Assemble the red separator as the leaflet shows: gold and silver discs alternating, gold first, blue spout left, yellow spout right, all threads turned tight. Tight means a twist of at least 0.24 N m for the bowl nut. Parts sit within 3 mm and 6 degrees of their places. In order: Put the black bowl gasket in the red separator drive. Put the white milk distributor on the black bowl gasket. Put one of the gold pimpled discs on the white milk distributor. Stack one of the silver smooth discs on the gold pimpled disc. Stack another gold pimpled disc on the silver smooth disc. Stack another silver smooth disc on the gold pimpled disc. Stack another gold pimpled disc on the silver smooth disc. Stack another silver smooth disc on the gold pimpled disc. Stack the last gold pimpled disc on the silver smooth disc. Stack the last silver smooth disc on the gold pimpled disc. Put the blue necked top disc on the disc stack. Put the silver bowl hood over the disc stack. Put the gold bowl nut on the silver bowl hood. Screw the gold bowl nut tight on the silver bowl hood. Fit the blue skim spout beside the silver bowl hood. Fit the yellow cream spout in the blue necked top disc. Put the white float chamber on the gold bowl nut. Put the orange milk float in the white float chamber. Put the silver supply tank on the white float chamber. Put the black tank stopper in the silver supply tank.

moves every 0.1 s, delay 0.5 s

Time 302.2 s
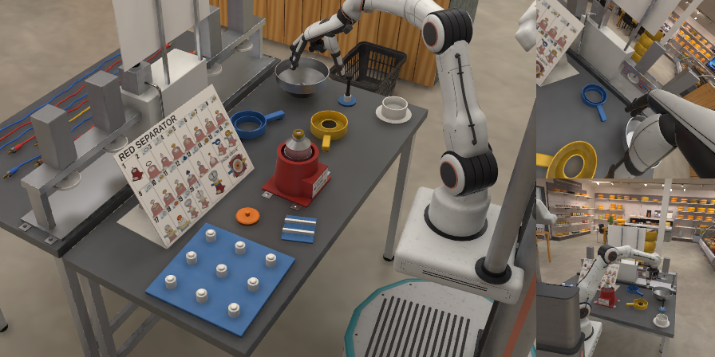C541 R539785716501600499408501539136t521484675i534649677m509649678r486557594l470556585e611698616

R453520486
R454522487501501502500
R455523488501501502500
R458524488501502501500
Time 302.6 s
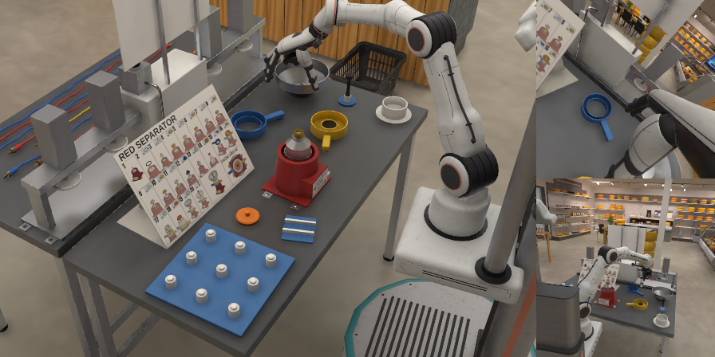C541 R518793710501600499409501541136t521484675i534649677m509649678r486557594l470556585e602701617

R466523490
R476520493
R489511496
R498503499
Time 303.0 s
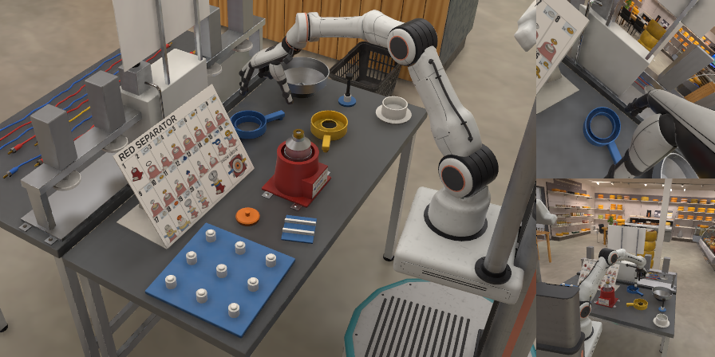C541 R497803705501600499410501543136t521484675i534649677m509649678r486557594l470556585e592707619

R501498500
hold
hold
hold
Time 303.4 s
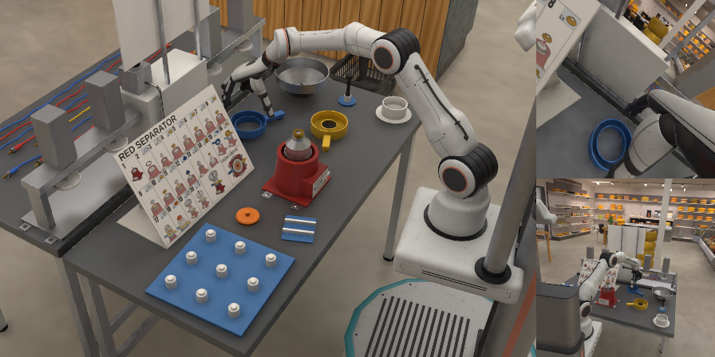C541 R484812701501600499410502544136t521484675i534649677m509649678r486557594l470556585e583715621

hold
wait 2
R501499500
hold
hold
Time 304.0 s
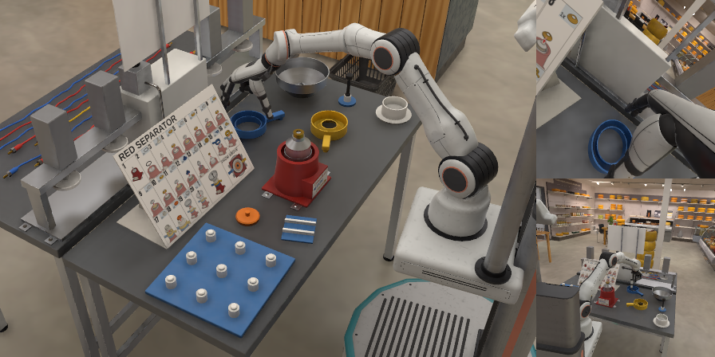C541 R483813701500600500410500544136t521484675i534649677m509649678r486557594l470556585e582715621

hold
R501509500
R501519500
R501526499
R501524499
R501518499
R501511499
R501505499
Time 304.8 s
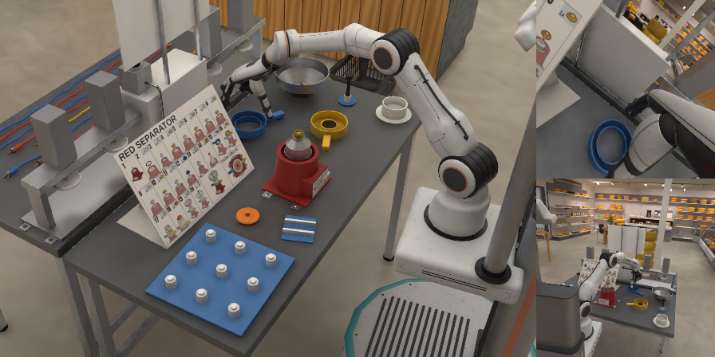C541 R483814702500600500410500544136t521484675i534649677m509650678r486557594l470556585e582716621

hold
hold
Rt500503501i500494501m500497500
Rt500505501i500491501m500495500
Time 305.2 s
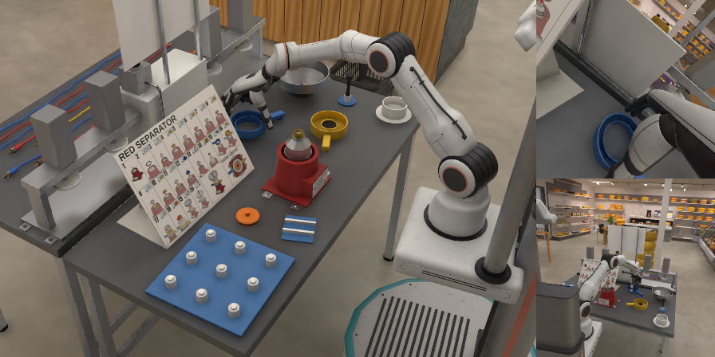C541 R484824702501600500410501545136t521484675i534649677m509649678r486557594l470556585e580719623

hold
Rt500505501i500494500m500495500
Rt500506500i500495500m500495500
Rt500506500i500494500m500495500
Rt500505500i500495500m500495500
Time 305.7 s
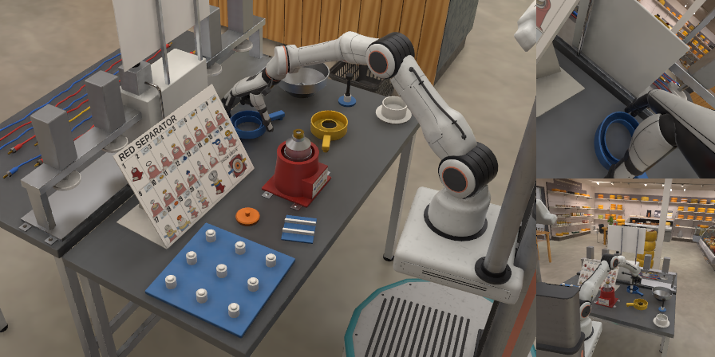C541 R484826702500600500411500545136t521485676i534645678m509648678r486557594l470556585e580720623

Rt500499500i500499500m500495500
Rm500495500
Rm500495500
Rm500495500
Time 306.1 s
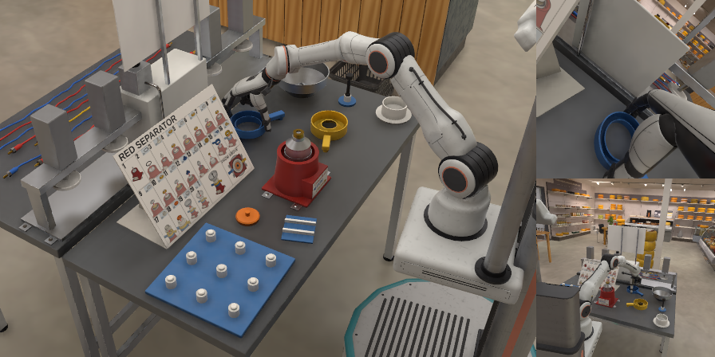C541 R484826702500600500411500545124t521493677i534636678m509641678r486557594l470556585e580720623

Rt500503501i500498501m499500500
Rt500509502i500495501m500498500r500500499l500500498
Rt500515502i499493501m500496500r500500496l501500496
Rt500518502i499491501m500493500
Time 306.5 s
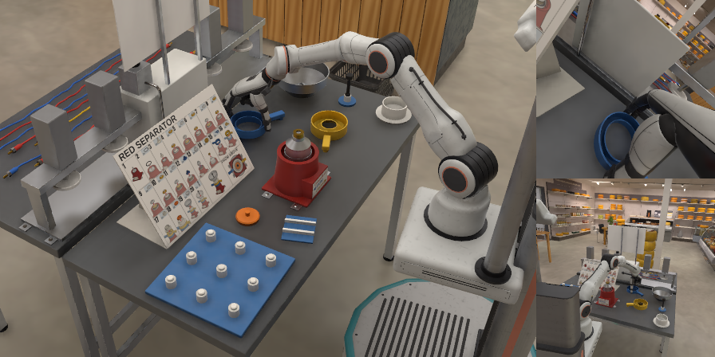C541 R484826702500600500411500545122t521492676i534635678m509635678r486557594l470556585e580720623

Rt500516502m500492500r500500496l501501496
Rr500500496l501501496
Rr500500496
Rr500501496l500501497
R501497499500501500500r500501496l500501497
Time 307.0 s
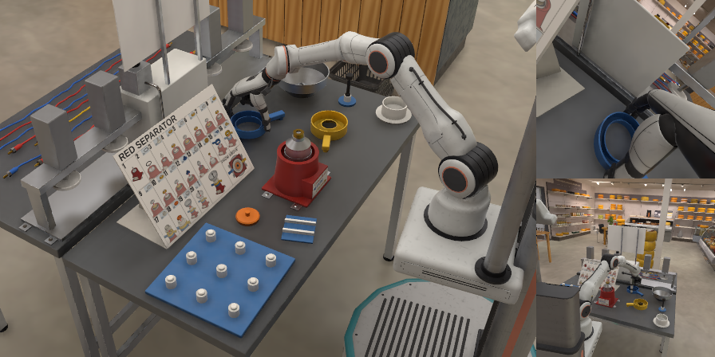C541 R484826702500600500411500545118t521495677i534634678m509635678r486557591l470556582e580720623

R503486496500504500500
R505474492501508500500r500501496l500501497
R506468488501511500500
R507468486500513500500
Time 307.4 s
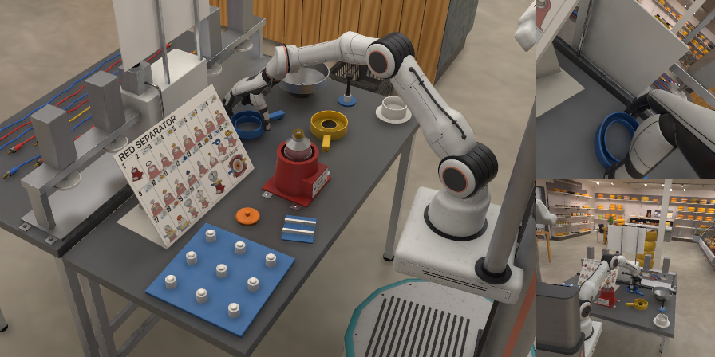C541 R484826702500600500411500545118t521495677i534634678m509634678r486557586l470557578e580720623

R508470486500514499500r499502498l500501499
R508472487501514499500
R508473486501515499500
R509473486500516499500
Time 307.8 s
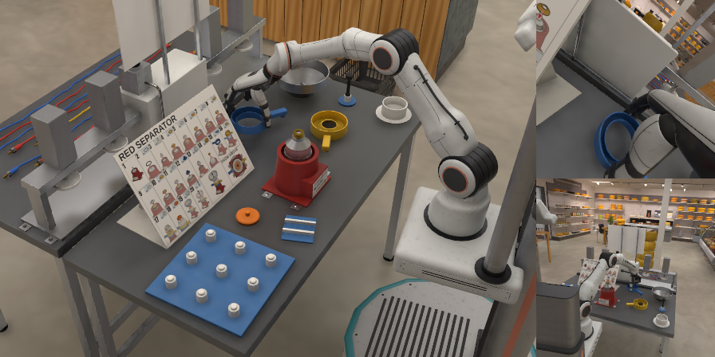C541 R485819700500600500415500552118t521495677i534634678m509634678r486558582l470558574e582715620

R509472483500517498500
R510470482500519498500
R512466478501522499500
R514463475501526499500
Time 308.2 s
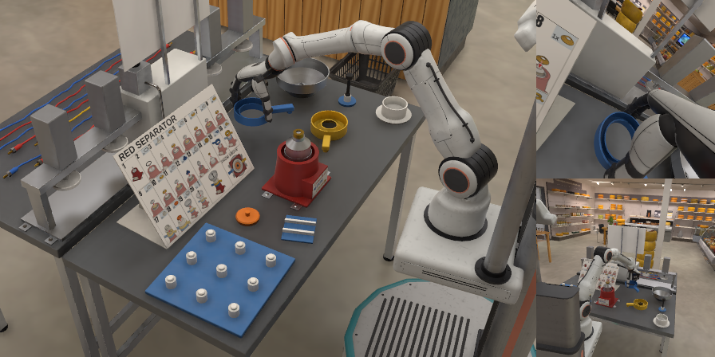C541 R488807694499600500428499569118t521495677i534634678m509634678r486560580l469559573e587706611

R516462473501529498500
R516464472500530498500
R517467470500530498500
R517470469500531498500
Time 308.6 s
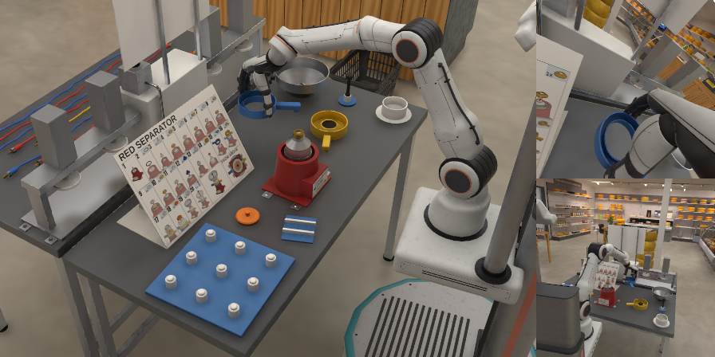C541 R492795686499600500449500586118t521495677i534634678m509634678r486560580l469559573e591699602

R517476469499531498500
R516482470499531498500
R517487470499531498500
R517492469499531498500
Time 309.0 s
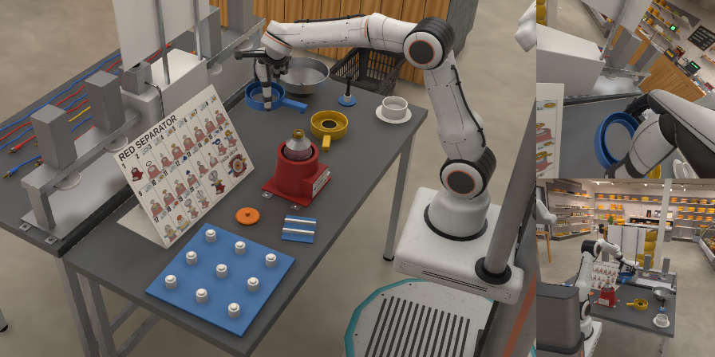C541 R499779674498600500491499600118t521495677i534634678m509634678r486560580l469559573e595693592

R517496469498531499500
R517499470498531499500
R518502470498531499500
R518505470498531499500
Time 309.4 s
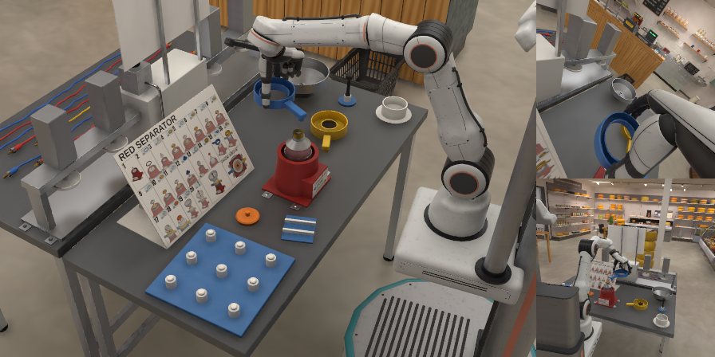C541 R506770661498600501537499593118t521495677i534634678m509634678r486560580l469559573e594693588

R518507470498531498500
R517509470498531498500
R516514471498529499500
R515519475498526499500
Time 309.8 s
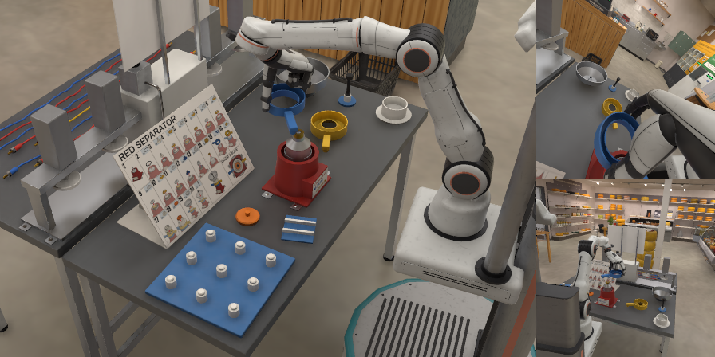C541 R514768648498600501575500566118t521495677i534634678m509634678r486560580l469559573e590695587

R511523485498516499500
R506524493498507499500
R503515498
R502504499499501500500
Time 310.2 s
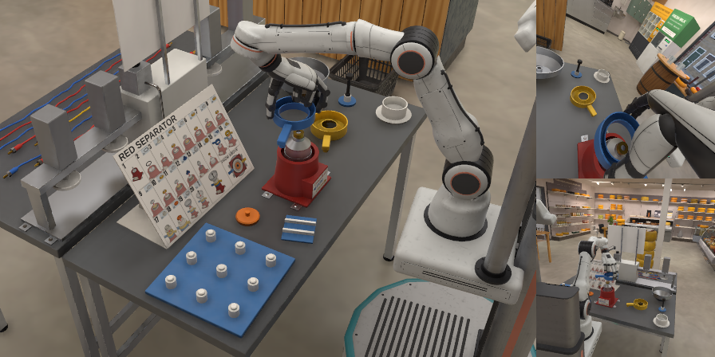C541 R521771635499600501597500525118t521495677i534634678m509634678r486560580l469559573e587697587

hold
R501499500
hold
hold
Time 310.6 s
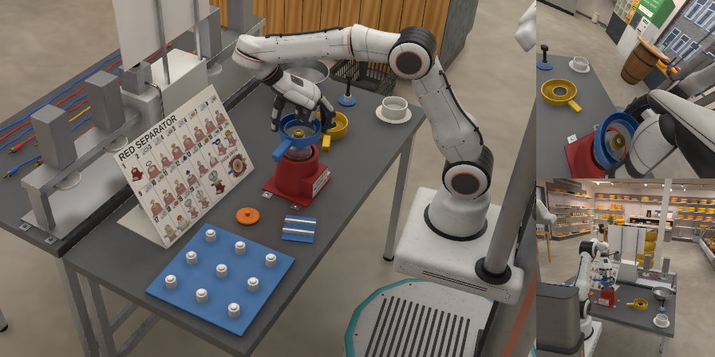C541 R524781630500600500600500505118t521495677i534634678m509634678r486560580l469559573e586697588

hold
R499510501
R497521501
R498526501
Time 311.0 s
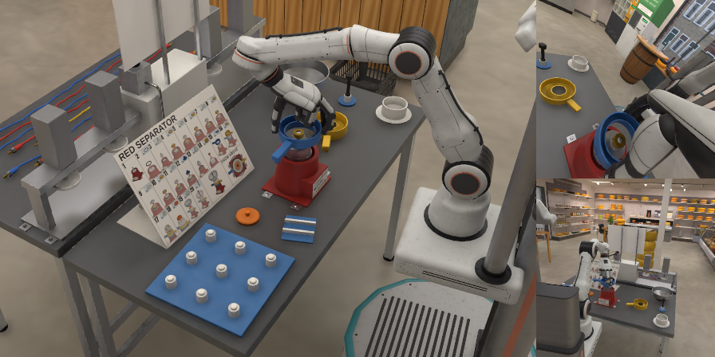C541 R524781630500600500600500504118t521495677i534634678m509634678r486560580l469559573e585698588

R500521500
R502511500
R502502500
hold
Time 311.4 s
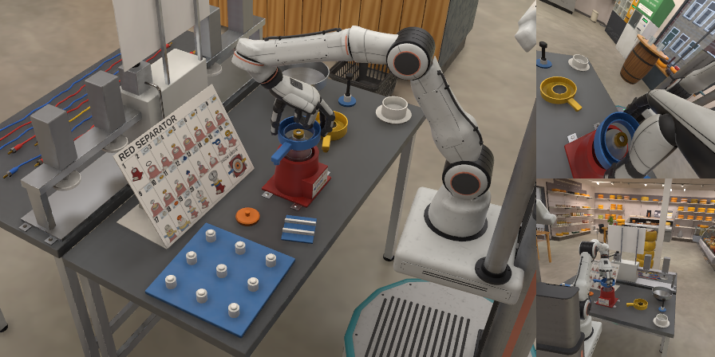C541 R524785630500600500600500504118t521495677i534634678m509634678r486560580l469559573e585698588

hold
hold
R501501500
R501503500
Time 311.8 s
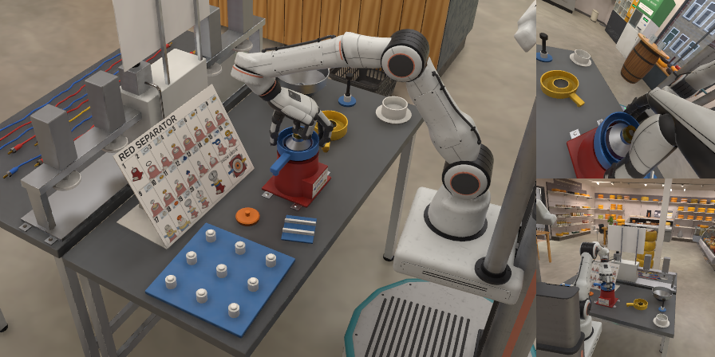C541 R523792630501600500600499504118t521495677i534634678m509634678r486560580l469559573e582700589

R501504500
R501504500
R501504500
R501504500
R501503500
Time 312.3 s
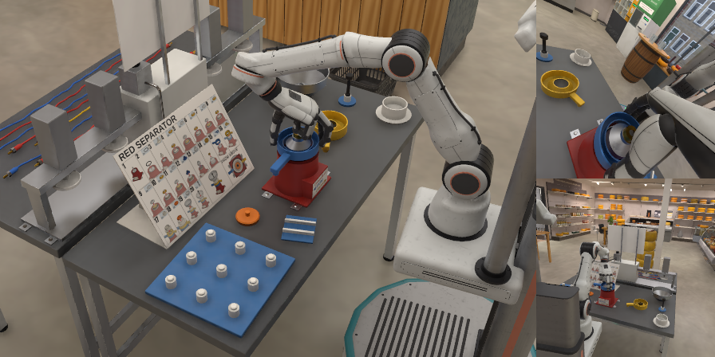C541 R523793630500600500600500504118t521495677i534634678m509634678r486560580l469559573e582700589

R501499500
hold
hold
hold
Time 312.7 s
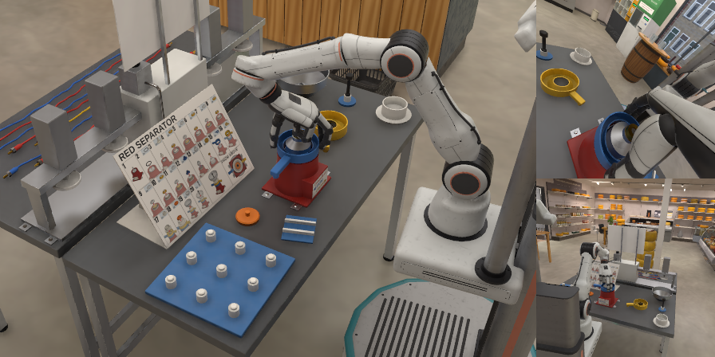C541 R523795630500600500600500504118t520495677i534634678m509635678r486560580l469559573e582700590

Rt501514502r500502499
hold
Rt501512502m500493500
Rt500506501i500496500m500497500r500499500
